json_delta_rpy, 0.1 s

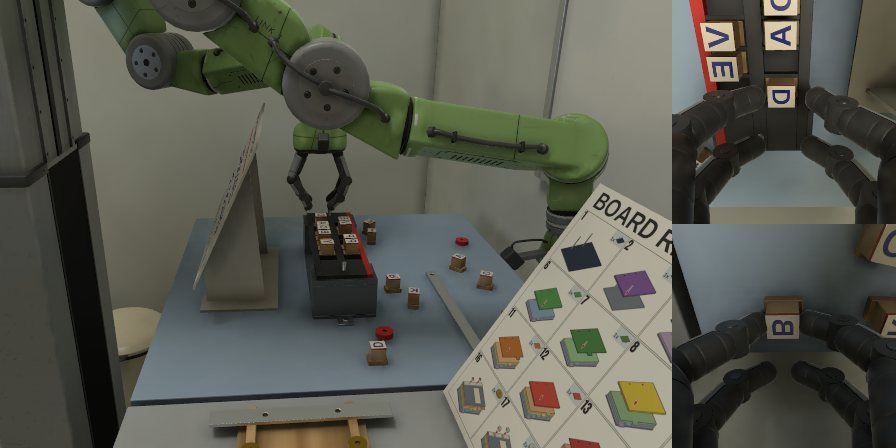R 656 -252 31, 16 0 -99, -1 100 0, 16, tips 18 -16 146, 18 16 146, -18 12 145, -18 -13 145. L 338 78 114, 0 0 -100, -100 4 0, 25, tips 19 21 147, 18 -20 147, -18 -20 147, -18 20 147. Base. Camera 259 -884 434, 11 93 -36, 99 -11 2

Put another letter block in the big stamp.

{"right": {"grip": 0.00, "middle": {"middle_x": 0.0, "middle_y": 0.9, "middle_z": 1.4}, "ring": {"ring_x": 0.0, "ring_y": -1.1, "ring_z": 2.1}}}
